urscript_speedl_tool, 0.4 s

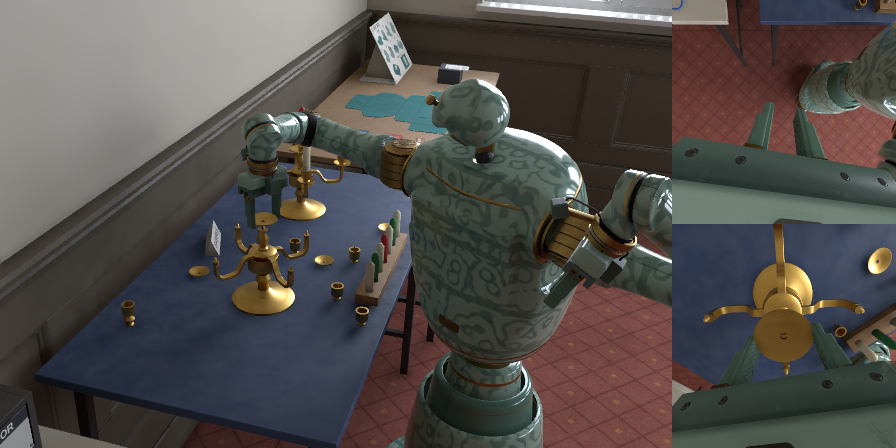R -143 760 1536, 1 100 1, 70 -1 71, 64. L 368 602 978, -36 90 23, 52 -1 85, 26. Base. Camera 985, 2 45 89, 100 -3 0

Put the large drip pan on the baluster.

speedl(in_tool([0.004, -0.001, 0.021, 0.00, 0.00, 0.00]), a=5) # right
rq_move(129) # right
speedl(in_tool([0.000, 0.000, 0.000, 0.00, 0.00, 0.00]), a=5) # left
rq_move(195) # left
set_base([0.000, 0.000, 0.000])
